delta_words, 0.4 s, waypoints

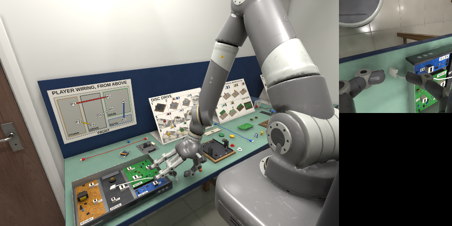R 19 516 568, -35 93 -13, -87 -38 -33, 37, tips 0 -31 158, 30 121 160, 0 29 160, -30 124 157. Base. Camera 1380, -2 37 93, 100 5 0

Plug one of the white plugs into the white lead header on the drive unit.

R up 38t500499500i500503497m500500500r500500500
